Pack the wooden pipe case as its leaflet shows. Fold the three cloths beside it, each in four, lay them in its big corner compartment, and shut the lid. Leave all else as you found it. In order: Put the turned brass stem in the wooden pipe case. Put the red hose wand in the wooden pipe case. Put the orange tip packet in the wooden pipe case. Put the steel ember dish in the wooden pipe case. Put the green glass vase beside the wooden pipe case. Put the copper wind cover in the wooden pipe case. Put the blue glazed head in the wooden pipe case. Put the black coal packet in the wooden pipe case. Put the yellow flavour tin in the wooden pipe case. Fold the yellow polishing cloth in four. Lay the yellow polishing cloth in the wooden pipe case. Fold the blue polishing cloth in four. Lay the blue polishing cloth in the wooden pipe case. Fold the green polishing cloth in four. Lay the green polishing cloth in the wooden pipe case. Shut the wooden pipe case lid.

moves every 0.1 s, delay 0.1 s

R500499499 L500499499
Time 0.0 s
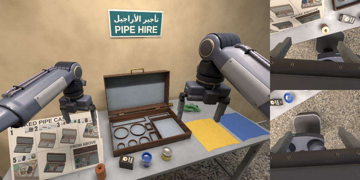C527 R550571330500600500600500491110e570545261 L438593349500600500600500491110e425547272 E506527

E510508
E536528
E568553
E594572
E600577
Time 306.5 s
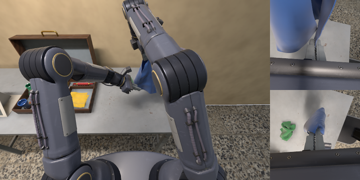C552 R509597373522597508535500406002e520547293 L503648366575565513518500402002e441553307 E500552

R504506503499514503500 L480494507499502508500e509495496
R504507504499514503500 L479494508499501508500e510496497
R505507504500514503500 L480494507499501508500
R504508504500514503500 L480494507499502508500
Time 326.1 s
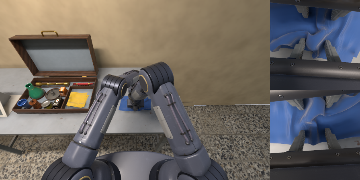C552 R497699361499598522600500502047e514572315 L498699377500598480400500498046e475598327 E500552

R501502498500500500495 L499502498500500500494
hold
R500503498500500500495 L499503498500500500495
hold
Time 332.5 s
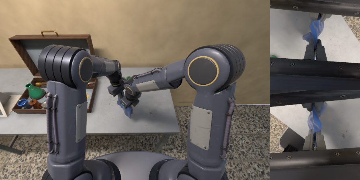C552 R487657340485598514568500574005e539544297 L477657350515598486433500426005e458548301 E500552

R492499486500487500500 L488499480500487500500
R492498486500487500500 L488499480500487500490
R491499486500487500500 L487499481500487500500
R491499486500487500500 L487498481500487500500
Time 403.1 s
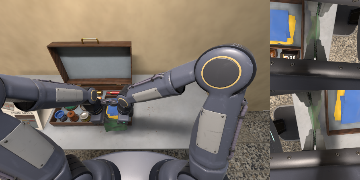C552 R478654315480598499499500600004e545542295 L461653314521598500502500400004e435533271 E500552

hold
hold
hold
hold
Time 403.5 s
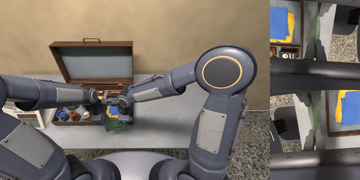C552 R478654315479598499499501600004e542542294 L461653314520598500501499400004e432533270 E500552

hold
hold
hold
hold
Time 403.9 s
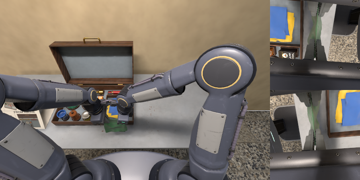C552 R478654315480598499499501600004e542542294 L461653314521598500502499400004e433533270 E500552

hold
R500504501 L500504502
R499509505 L499510505
R498516509 L498516509
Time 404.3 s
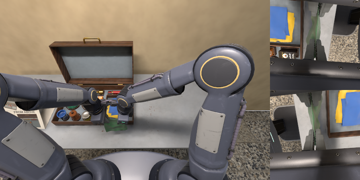C552 R478655315480598499499501600004e542542295 L461655315520598500502499400004e433534271 E500552

R497520513 L497520513
R497521518501500501500 L498521517
R497520523 L498520522501500500500
R499516526 L499516526
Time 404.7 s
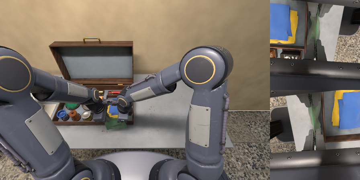C552 R476663322479598499499500600004e538547301 L460663321520598500501499400004e436537282 E500552

R500513529500500500500 L500513529500500500500
R500510530499500500500 L501510531
R500510530498500500500 L501510531499500500500
R500510530498500500500 L500510530498500500500
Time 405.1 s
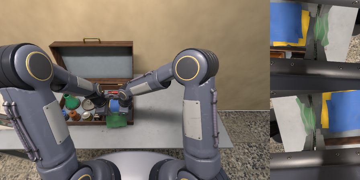C552 R476668334479598498499501600004e537554309 L459668333520598499501499400004e438543294 E500552

R500511530497500500500 L500511530496500500500e508519526
R500512530496500500500 L501512529496500500500e509521527
R501513528496500501500 L501513528496500500500e508522526
R501515527495500501500 L501514527495499500500e506525526
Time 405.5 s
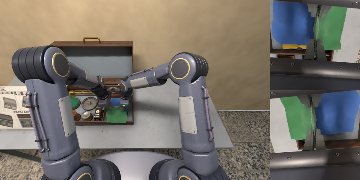C552 R476674346480598493499507600004e537564317 L459674346521598494501493400004e440551304 E500552

R501516526495500500500 L500516526495499500500e506528526
R500517527494500500500 L499517526494500500500e506530527
R500517525494500500500 L500517525494500500500e506532526
R500516522494500500500 L501516523495500500500e505531522
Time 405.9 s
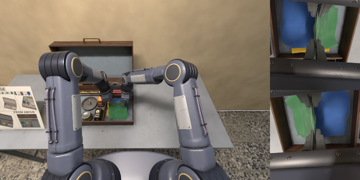C552 R476682359479597484499516599004e537580326 L459682359521597484501484401004e443564317 E500552

R500515519495500500500 L501515519495500500500e504530519
R501512516496500500500 L500512516496500500500e503526516
R501510512497500500500 L500510512497500500500
R500508509498500500500 L500508509498500500500
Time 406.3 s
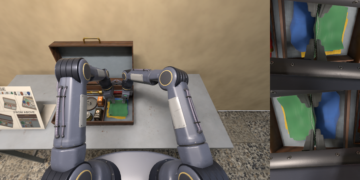C552 R476687365479595478498522598004e535589329 L459687365521595479501478402004e444573322 E500552

R500505506498500500500 L501505506
R500502502 L501502503499500500500
hold
hold
